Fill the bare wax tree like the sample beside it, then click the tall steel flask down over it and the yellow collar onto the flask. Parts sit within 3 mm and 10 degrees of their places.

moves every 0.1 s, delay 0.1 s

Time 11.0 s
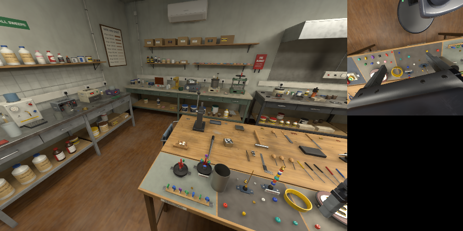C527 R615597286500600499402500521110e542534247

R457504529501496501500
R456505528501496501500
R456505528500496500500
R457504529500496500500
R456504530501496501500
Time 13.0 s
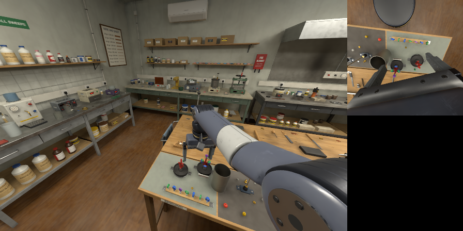C527 R528606346500600500400500493110e540535264

hold
hold
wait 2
R502499499
hold
hold
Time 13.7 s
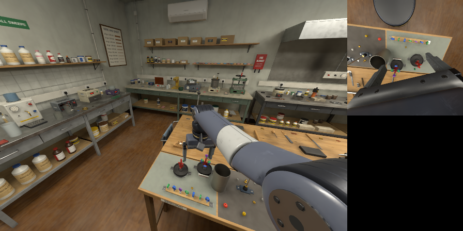C527 R528606346500600500400500493110e540535263

hold
R505514495502504500460
R509529490505508499460
R513539487508511499460
R515545485509513498460
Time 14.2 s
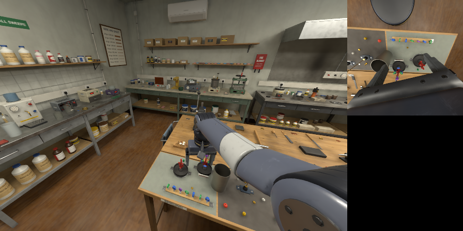C527 R530615344501600505400501501095e540535261

R515549484510515498460
R514549485510516498460
R515548486510515498460
R515548487511515498500
R515548488510515498500
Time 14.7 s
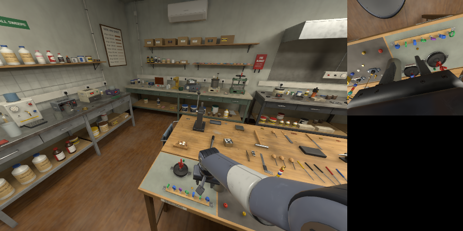C527 R539642336510597522405503530050e541534256

R513547489509514498500
R510540493507511499500
R507529497505507499500
R504515499503504500500
R501504500
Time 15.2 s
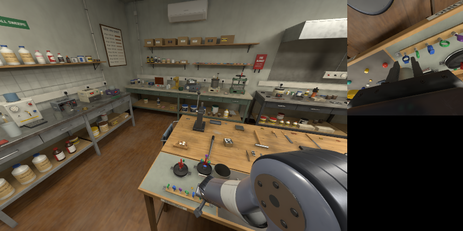C527 R544664332518593532412501548033e539537269

R501500500
hold
R501500500
R501503503500501499500
R501507506500503499500
R501510506
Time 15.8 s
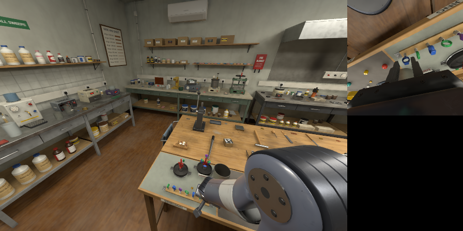C527 R544665333519593532413501550033e539537272

R502510504
R503507502
R502503501
hold
hold
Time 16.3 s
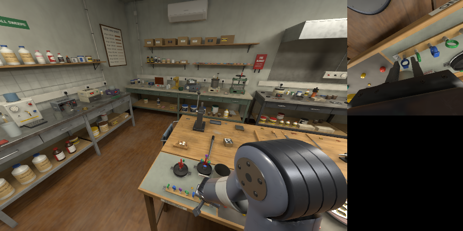C527 R545669335520593532414501551033e538539278

R500500499500500500487
hold
R501500500
hold
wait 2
R501490500
